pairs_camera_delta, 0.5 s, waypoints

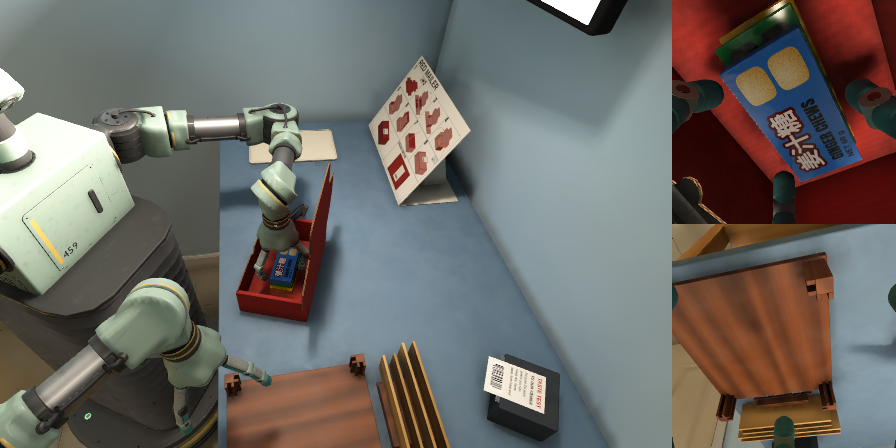R -201 272 706, 15 66 74, 51 -69 51, 142, tips 0 -82 147, 71 41 147, -70 41 147. L -138 93 1012, -5 67 74, 99 14 -5, 90, tips 0 54 147, 46 -27 147, -46 -26 146. Base. Camera 870, 5 -67 -74

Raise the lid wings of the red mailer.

R: position x=+6 y=-8 z=+4 rotation rx=-0.9 ry=-3.0 rz=-4.8 grip=-16 thumb thumb_x=+0 thumb_y=+13 thumb_z=+0 index index_x=-10 index_y=-6 index_z=+0 middle middle_x=+11 middle_y=-6 middle_z=+0 | L: position x=-12 y=-59 z=-25 rotation rx=-3.3 ry=-1.6 rz=-3.0 grip=-20 thumb thumb_x=+0 thumb_y=-12 thumb_z=+0 index index_x=-10 index_y=+6 index_z=+0 middle middle_x=+10 middle_y=+5 middle_z=+1 | base forward=+0 left=+0 turn_left=+0.0
